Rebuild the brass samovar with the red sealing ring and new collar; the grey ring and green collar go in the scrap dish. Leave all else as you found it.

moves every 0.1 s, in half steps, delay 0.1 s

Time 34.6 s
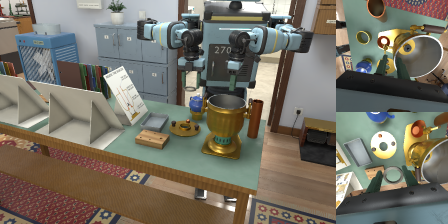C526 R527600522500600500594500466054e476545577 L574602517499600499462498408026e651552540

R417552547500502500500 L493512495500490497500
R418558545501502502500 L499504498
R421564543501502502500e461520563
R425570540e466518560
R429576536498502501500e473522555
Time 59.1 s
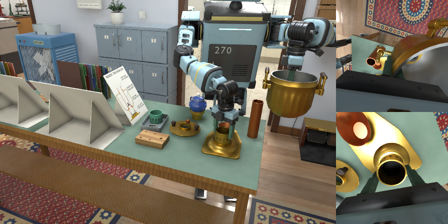C526 R567647497500600500569500427072e520574557 L626590493500600500468500405005e683546544

R499502506
R497502505
R494502505
R491500505
R490502503
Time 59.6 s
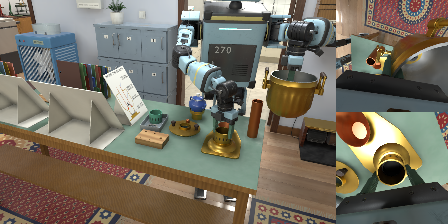C526 R567648497501600499568499427072e519574558 L626590493500600500468500405005e683546544

R488502502
R487502500
R486502498
R486502496
R487502493
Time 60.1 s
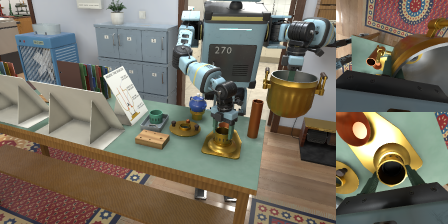C526 R566648497502600500568499427072e519575558 L626590493500600500468500405005e683546544

R489502493
R492502493
R495502491
R498502491
R499502493
